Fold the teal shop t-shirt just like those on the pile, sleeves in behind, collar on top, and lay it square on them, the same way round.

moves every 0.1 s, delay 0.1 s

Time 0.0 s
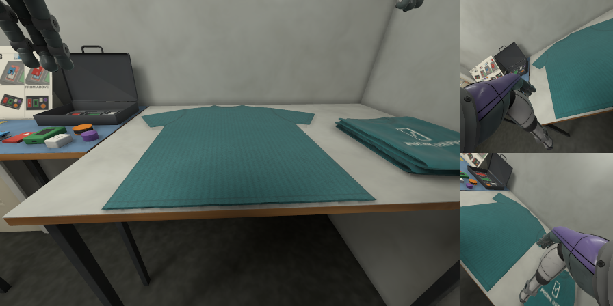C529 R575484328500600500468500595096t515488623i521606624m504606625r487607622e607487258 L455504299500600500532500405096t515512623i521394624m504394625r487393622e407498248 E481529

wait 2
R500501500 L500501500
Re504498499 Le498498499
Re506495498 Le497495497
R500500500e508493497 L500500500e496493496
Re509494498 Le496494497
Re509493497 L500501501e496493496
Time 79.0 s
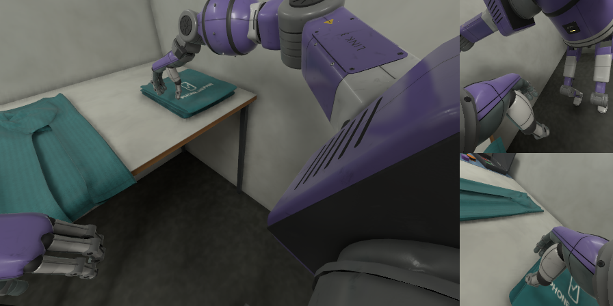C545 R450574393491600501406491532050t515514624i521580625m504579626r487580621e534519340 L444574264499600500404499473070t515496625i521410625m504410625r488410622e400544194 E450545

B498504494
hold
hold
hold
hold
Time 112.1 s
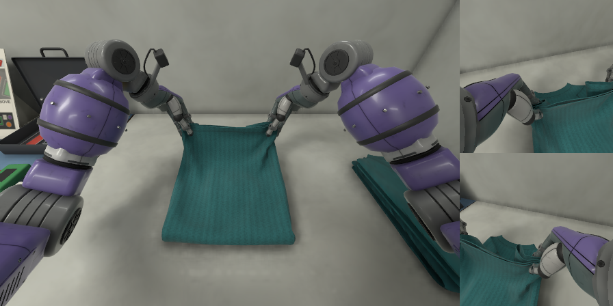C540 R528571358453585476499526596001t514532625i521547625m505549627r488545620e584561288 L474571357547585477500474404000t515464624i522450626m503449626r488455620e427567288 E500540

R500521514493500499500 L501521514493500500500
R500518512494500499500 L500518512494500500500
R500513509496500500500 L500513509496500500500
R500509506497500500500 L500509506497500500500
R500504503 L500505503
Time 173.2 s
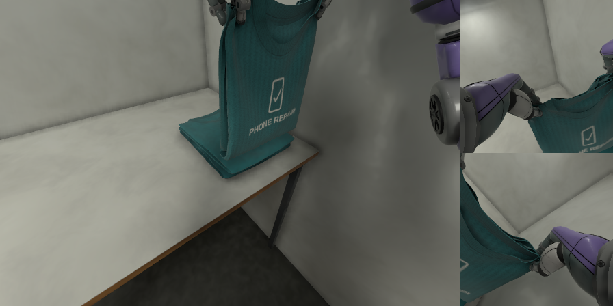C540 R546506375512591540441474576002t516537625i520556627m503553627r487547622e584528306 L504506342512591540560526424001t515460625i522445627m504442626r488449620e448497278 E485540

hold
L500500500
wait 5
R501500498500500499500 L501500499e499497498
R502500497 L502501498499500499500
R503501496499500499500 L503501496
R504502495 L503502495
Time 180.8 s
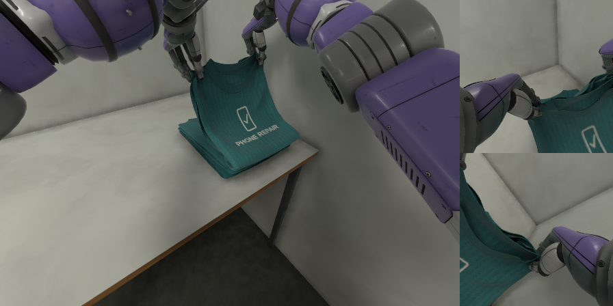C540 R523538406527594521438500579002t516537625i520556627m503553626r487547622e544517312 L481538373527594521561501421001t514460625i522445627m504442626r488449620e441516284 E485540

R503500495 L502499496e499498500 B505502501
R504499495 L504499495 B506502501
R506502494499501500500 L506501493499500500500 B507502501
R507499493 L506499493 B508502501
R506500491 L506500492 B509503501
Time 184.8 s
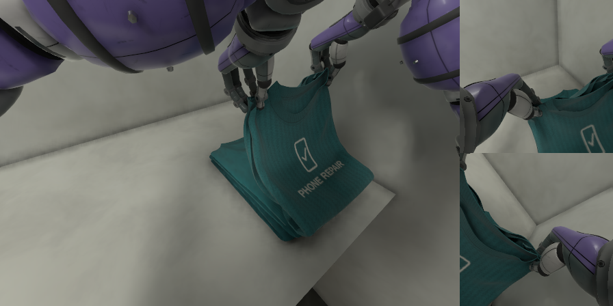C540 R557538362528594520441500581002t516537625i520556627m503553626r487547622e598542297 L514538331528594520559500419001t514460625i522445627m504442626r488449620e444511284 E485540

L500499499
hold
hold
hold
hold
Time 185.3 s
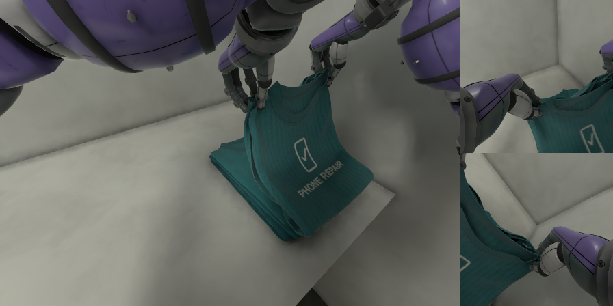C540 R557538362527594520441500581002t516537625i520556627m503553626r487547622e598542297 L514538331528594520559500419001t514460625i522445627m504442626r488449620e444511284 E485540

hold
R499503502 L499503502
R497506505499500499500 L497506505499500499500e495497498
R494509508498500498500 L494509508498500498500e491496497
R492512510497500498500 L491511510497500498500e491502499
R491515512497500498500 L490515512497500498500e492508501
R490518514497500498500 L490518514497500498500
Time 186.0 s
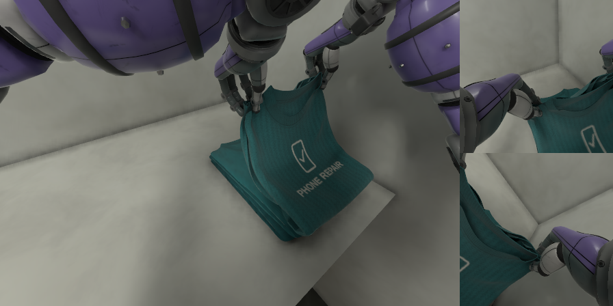C540 R555542365529594517441504581002t516537625i520556627m503553626r487547622e595543299 L512541334529594518559497419001t514460625i522445627m504442626r488449620e442511283 E485540

R490519515497500497500 L490519515496500497500
R490519515497500497500 L490519514496500497500
R490519514497500497500 L490520514496500497500
R490519513497500497500 L490519514497500497500
R490520513496500497500 L490520514497500497500
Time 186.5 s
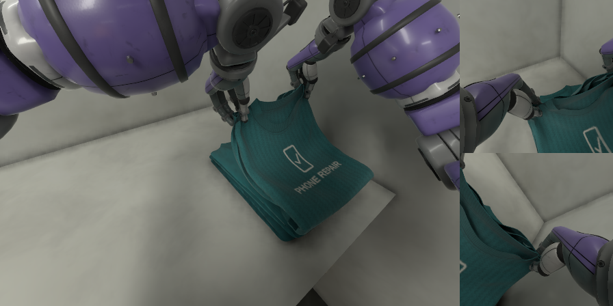C540 R551551372534593512441511580002t516537625i520556627m503553626r487547622e589545303 L507551340534593511558489419001t514460625i522445627m504442626r488449620e438518284 E485540

R490520513496500497500 L491520513496500497500i497522490
R491519513496500497500 L490520513496500497500
R491520513496500497500 L490520513496500497500
R491520513496500497500 L491521513495500497500e497509500
R491521512496500497500 L492521512495499497500i499523490e498509500
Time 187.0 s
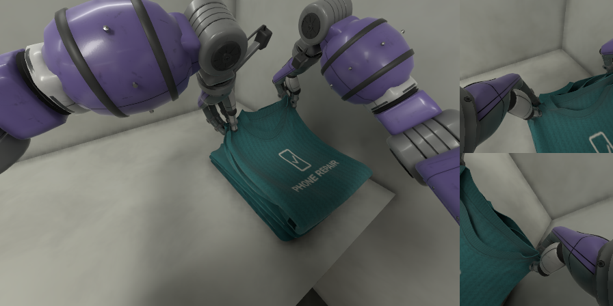C540 R546560378538592505442520579002t517537625i520556627m503553626r487547622e580546307 L503560347538592506557481420001t514459625i521445627m504442626r488449620e435526285 E485540

R493519511496500497500 L493519511496499497500
R494516510497500497500 L493516509497500497500
R495511507498500498500 L495511507498500498500
R496509505 L496509505
R498505502 L499505503499500499500
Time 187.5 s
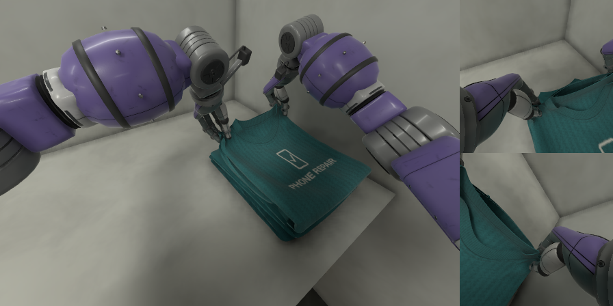C540 R542570384544590498444529577002t517537625i520556627m503553626r487547622e572547310 L499570352543590499557472423001t513459625i520444627m504442626r488449620e434530285 E485540

hold
R500500500 L500500500500500500500
hold
hold
hold
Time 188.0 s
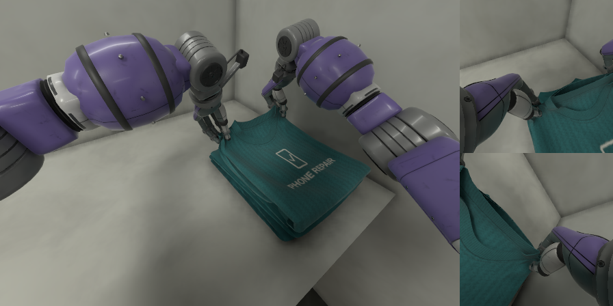C540 R542572384544590498444529577002t517537625i520556627m503553626r487547622e572547310 L499572353544590498556471423001t513459625i520444627m504442626r488449620e435531285 E485540

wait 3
R500501501499500499500 L499501500
R499503501 L499503501499500499500
R498505502498500499500 L498505502
R497508503498500499500 L498507502498500499500
R497508503 L497508503
R498508503499500499500 L497508503499500499500
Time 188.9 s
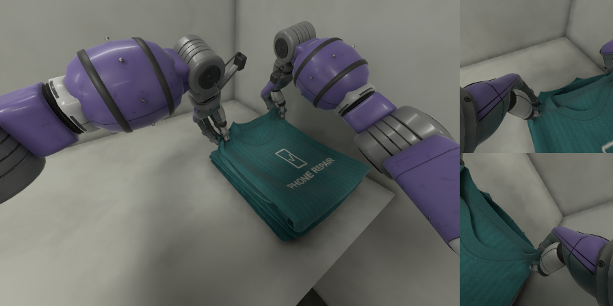C540 R541573385545589496444531577002t517537625i520556627m503553626r487547622e569547310 L498574353545589497556469423001t513459625i520444627m504442626r488449620e434532285 E485540

R498508503498500498500 L498508503499500499500
R497508503498500498500 L497508503498500499500
R496508503498500499500 L497508503498500499500
R497508503498500499500 L497508503498500499500
R497508503 L497507503498500499500
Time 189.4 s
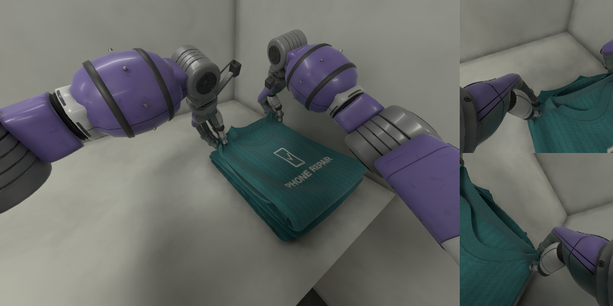C540 R540578386547588494445535576002t517537625i520556627m503553626r487547622e566547311 L496578355546588494555466424001t514459625i520444627m504442626r488449620e435535285 E485540

R498507503499500499500 L497507503499500499500
R498506503499500499500 L498506502499500499500
R498504502499500499500 L498505502
R499503501
hold
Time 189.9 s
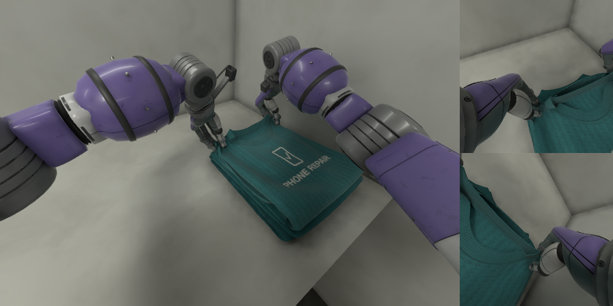C540 R539581388549587492445538575002t517537625i520556627m503553626r487547622e562547312 L495581356548587492555463425001t514459625i520444627m504442626r488449620e435537285 E485540

hold
hold
Rt502529487i500480491m502491495r500502500 Lt505470486i499520492m501509496r500499500
R500499501501500501500t500512495i501494497m501502498r500507500 L500500501501500501500t503489495i500506497m501499498r500491501
R500499501503500502500t499492499i503511500m501514500r500518501 L500499502503500502500t502511499i501489499m500489499r500486501
R499499502504500503500t499484500i504515499m500519500r500519500 L499498502504500502500t501519499i502485499m500486499r500482501
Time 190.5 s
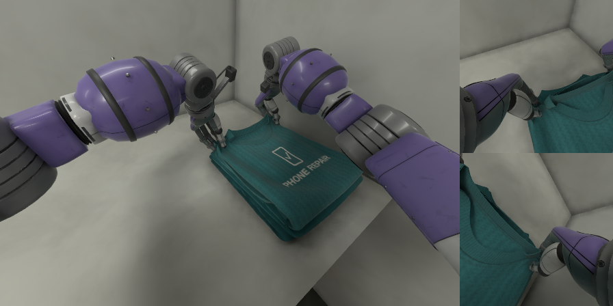C540 R539581388548587492445537575004t516537624i518557626m504556626r487552622e562547312 L495581356547588493555464425003t514460625i520443627m504440626r488444621e435537285 E485540

R499499502504500503500t499481500i502517499m500517499 L499498502504500502500t501521500i501483499m500487500
R498499502503500503500t499488500i501510499m500508499r500509499 L499498502503500502500t500513500i500491499m500494500r500492500
R499499502503500502500t500496500i500503500r500506500 L499498502503500503500t500504500i500498499m500499500
R499499502504500502500t500501500m500499500 L499499502504500503500i500501500
R498499502504500503500 L498499503504500503500t500499500
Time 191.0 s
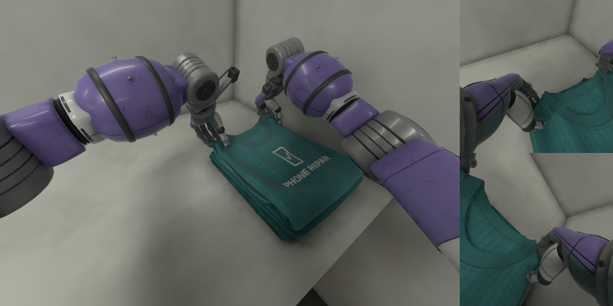C540 R538581389544590498444529577039t515520624i521573625m504573625r487572622e565549311 L495580358543590498557472423038t515480624i521427625m504427625r488428621e435536285 E485540

R498500503504500503500i500499500 L498499503503500502500
R498500503504500503500 L498499503504500502500
R498500503504500503500 L499500503504500503500
R498500503505500504500 L498500503505500504500e498495499
R499500503506500505500 L498500503506500505500
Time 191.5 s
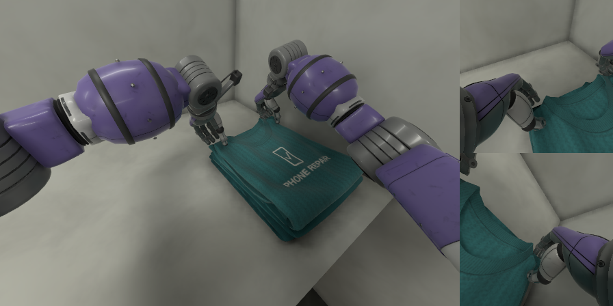C540 R537580391539592504442521579036t515521624i521572626m504573625r487573622e568551310 L493580359539592504558479421036t515479624i521427625m504428625r488427621e434536285 E485540

R498500502508500506500 L498500503508500506500
R498500502510500507500 L499501502510500506500
R498501503511500507500e518511490 L498502502511500507500
R499501503510500507500 L498502503510500507500
R498502504510500508500 L498502504510500508500
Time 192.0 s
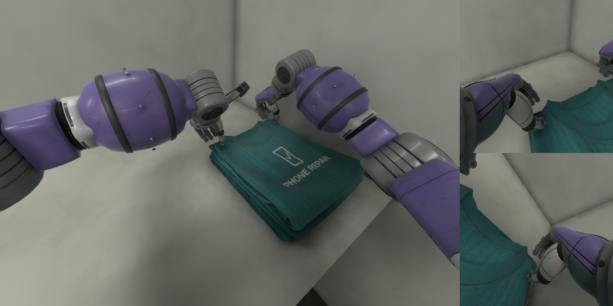C540 R535581393528594520441500581036t515521624i521572626m504573625r487573622e575557306 L492580361528594520559500419036t515479624i521427625m504428625r488427621e433535285 E485540

R497502504510500508500 L497503504510500507500
R496502506509500506500 L496502505509500506500
R495501507506500504500 L495502507506500505500
R493501509504500503500 L494502510504500503500
R492502511503500502500 L492503512503499502500
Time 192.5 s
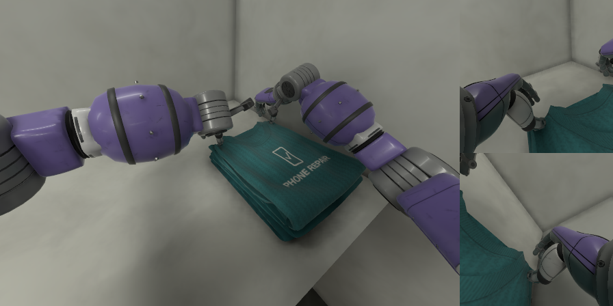C540 R533581396518592534442482580036t515521624i521572626m504573625r487573622e579562303 L490581365518593534558518420036t515479624i521427625m504428625r488427621e434535285 E485540

R491502513502500502500 L490502513502500502500e502499501
R491501514502500502500 L490502513502500502500e502498501
R491501514503500502500 L491501513503500501500
R491501513 L491502513503500501500
R492500511502500501500 L492501512502500501500
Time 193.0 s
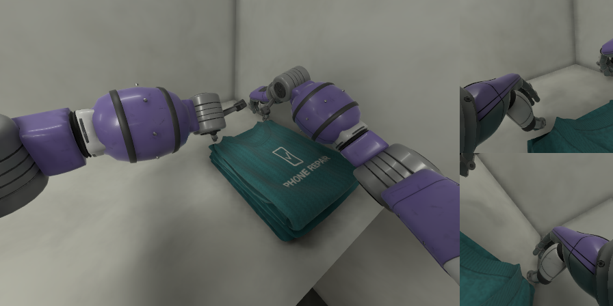C540 R528582403515592538443477579036t515521624i521572626m504573625r487573622e573562305 L485582372515591538557523421036t515479624i521427625m504428625r488427621e434536285 E485540

R492499509502500501500 L493500510501500501500
R495496508501500500500 L495496508500500500500
R495492507499500499500 L495491507499500499500
R496485506497500498500 L495485506498500498500
R495480506497500498500 L495480506497500498500
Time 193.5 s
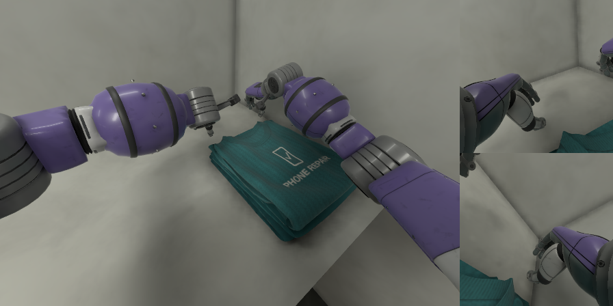C540 R525580408514591538443476579036t515521624i521572626m504573625r487573622e568559308 L482581376515591538557524421036t515479624i521427625m504428625r488427621e435536285 E485540

R496475505498500498500 L496476505497500498500
R497474504498500498500 L498474504498500498500e501485500
R498477503498500498500 L498477502498500499500e502484500
R498484502498500499500 L499483502498500499500
R499491501 L499490501
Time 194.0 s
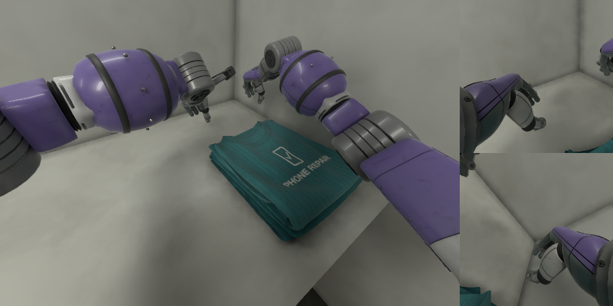C540 R523568410518592534442482579036t515521624i521572626m504573625r487573622e561550312 L480569378518593534558518420036t515479624i521427625m504428625r488427621e435530285 E485540

R501498500 L500498500
hold
hold
R500498500500500499500t500497500i500503500m500503500r500504500 L500497500t500503500i500497500m500497500r500496500
R500495500499500499500t500491500i500509500m500509500r500509500 L500495500t500509500i500491500m500491500r500491500
R499492499499500499500t500486500i500514500m500514500r500513500 L500491500499500499500t500514500i500486500m500486500r500486500
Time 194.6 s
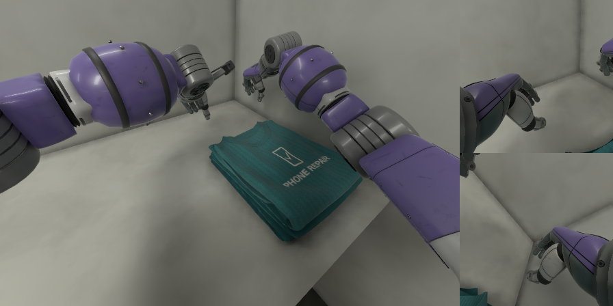C540 R523567410518593533442483580036t515521624i521572626m504573625r487573622e560547312 L480567379518593533558517420036t515479624i521427625m504428625r488427621e436528285 E485540

R499489499498500499500t500483500i500517500m500516500r500515500 L499490499498500499500t500517500i500484500m500483500r500484500
R499488499498500499500t500483500i500516500m500516500r500516500 L499488498498500499500t500516500i500484500m500484500r500485500
R499487499498500498500 L500487499498500498500t500511500r500489500
R500487499498500498500 L500487499498500498500
R500487499498500498500 L500487499498500499500r500498500
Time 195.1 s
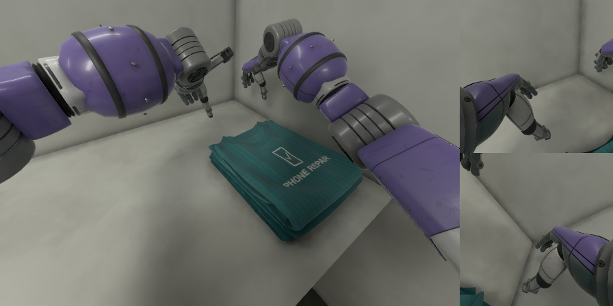C540 R523561410520593530442487580082t515498624i521596626m504595625r487596622e558543313 L480561378520593531558514420082t515501624i521404626m504405625r488405621e436526285 E485540

R500487499498500499500 L500487499498500499500
R499488498498500499500 L500487499498500499500
R500488499498500499500 L500488499498500498500
R500488499498500498500 L500488499
R500490499 L499490499499500499500
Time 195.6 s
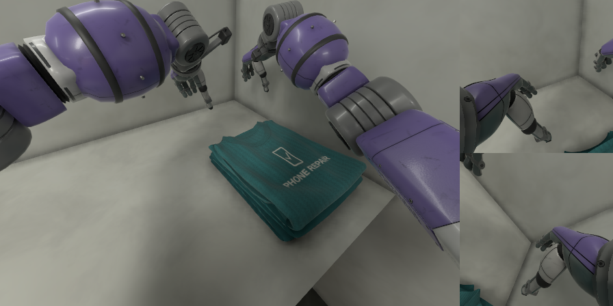C540 R523555409523594527441491580085t515496624i521597626m504597625r487597622e554537314 L480555377523594527559509420085t515503624i521403626m504403625r488403621e437523285 E485540

R499494499 L500493499
R500497500 L500497500499500500500
hold
hold
hold
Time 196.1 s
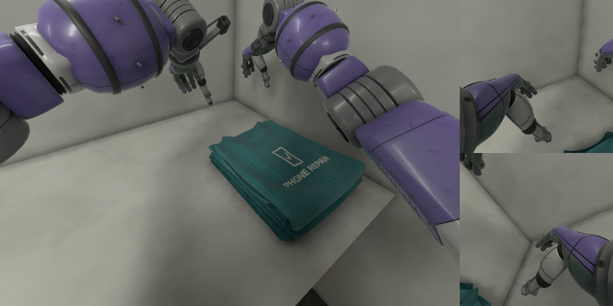C540 R523552408524594526441493581085t515496624i521597626m504597625r487597622e553534314 L480552377523594526559507419085t515503624i521403626m504403625r488403621e437521285 E485540

B497500500
B488500500
B476500500
R501498497500500500500 B463500500
B452500500
